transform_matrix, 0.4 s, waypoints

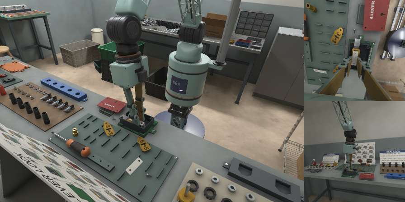R 760 84 907, 0 17 -99, -100 0 0, 21. Base. Camera 1242 420 1386, -72 -41 -56, -52 85 5
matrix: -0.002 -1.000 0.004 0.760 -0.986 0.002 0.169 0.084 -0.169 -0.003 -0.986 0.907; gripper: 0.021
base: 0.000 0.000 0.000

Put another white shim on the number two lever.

matrix: -0.002 -1.000 -0.001 0.760 -0.984 0.002 0.176 0.084 -0.176 0.001 -0.984 0.905; gripper: 0.017
base: 0.000 0.001 0.000
